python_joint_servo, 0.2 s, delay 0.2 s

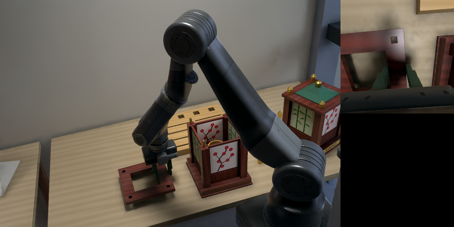R joints -48 45 99 0 36 50, 406 284 44, 0 -1 -100, -4 -100 1, 37. Torso joints 450. Camera -479 452 899, 80 -20 -56, -31 -95 -10
arm.servo_j([-0.833, 0.792, 1.720, -0.002, 0.634, 0.871])
arm.gripper.move(0.037)
torso.move(0.450)

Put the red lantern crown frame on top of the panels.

arm.servo_j([-0.833, 0.768, 1.717, 0.001, 0.660, 0.870])
arm.gripper.move(0.027)
